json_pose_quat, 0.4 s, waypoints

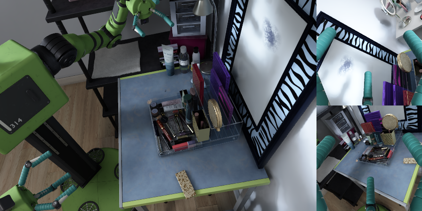R 412 -42 1131, 16 98 -7, 98 -15 14, 102. L 367 413 1258, 91 -40 -7, -39 -82 -42, 102. Camera 772 -22 1619, -46 41 -78, 78 61 -14
{"right": {"position": [0.412, -0.042, 1.131], "rotation": [0.405, -0.522, -0.513, -0.549], "gripper": 0.102}, "left": {"position": [0.367, 0.413, 1.258], "rotation": [0.006, -0.667, 0.300, -0.682], "gripper": 0.102}}

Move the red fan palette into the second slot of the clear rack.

{"left": {"position": [0.371, 0.423, 1.241], "rotation": [0.030, -0.680, 0.278, -0.678], "gripper": 0.062}}
